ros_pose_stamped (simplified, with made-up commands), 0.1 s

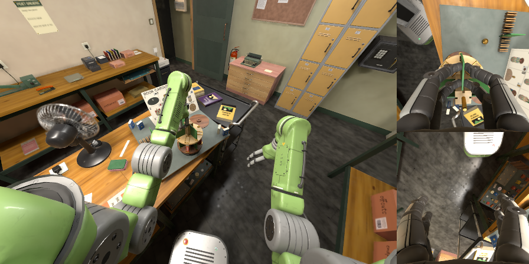R 469 -248 215, 0 0 -100, 0 100 0, 126, tips 18 -74 147, 18 74 147, -18 74 147, -18 -74 147. L 581 198 283, 0 11 -99, 67 74 8, 0, tips 19 7 146, 18 -7 146, -18 -8 146, -18 7 146. Base. Head 10 48. Camera 112 13 792, 66 12 -75, 17 -98 0
right_pose: {position: {x: 0.4687, y: -0.2476, z: 0.2149}, orientation: {x: 0.000, y: -1.000, z: 0.000, w: 0.001}}
right_gripper: {position: 0.1261}
right_thumb: {thumb_x: 0.0184, thumb_y: -0.0738, thumb_z: 0.1467}
right_index: {index_x: 0.0184, index_y: 0.0737, index_z: 0.1467}
right_middle: {middle_x: -0.0184, middle_y: 0.0737, middle_z: 0.1467}
right_ring: {ring_x: -0.0184, ring_y: -0.0737, ring_z: 0.1467}
left_pose: {position: {x: 0.5806, y: 0.1978, z: 0.2833}, orientation: {x: -0.356, y: -0.933, z: -0.051, w: 0.021}}
left_gripper: {position: 0.0000}
left_thumb: {thumb_x: 0.0185, thumb_y: 0.0075, thumb_z: 0.1457}
left_index: {index_x: 0.0184, index_y: -0.0071, index_z: 0.1461}
left_middle: {middle_x: -0.0184, middle_y: -0.0077, middle_z: 0.1458}
left_ring: {ring_x: -0.0184, ring_y: 0.0070, ring_z: 0.1460}
base: {forward: 0.0000, left: 0.0000, turn_left: 0.000}
head: {pan: 0.174, tilt: 0.839}

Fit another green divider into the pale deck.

right_pose: {position: {x: 0.4689, y: -0.2474, z: 0.2149}, orientation: {x: 0.000, y: -1.000, z: 0.000, w: 0.001}}
left_pose: {position: {x: 0.5828, y: 0.1984, z: 0.2845}, orientation: {x: -0.356, y: -0.933, z: -0.042, w: 0.021}}
left_thumb: {thumb_x: 0.0185, thumb_y: -0.0022, thumb_z: 0.1409}
left_index: {index_x: 0.0184, index_y: 0.0087, index_z: 0.1381}
left_middle: {middle_x: -0.0184, middle_y: 0.0071, middle_z: 0.1388}
left_ring: {ring_x: -0.0184, ring_y: -0.0085, ring_z: 0.1383}
base: {forward: 0.0000, left: 0.0001, turn_left: 0.000}
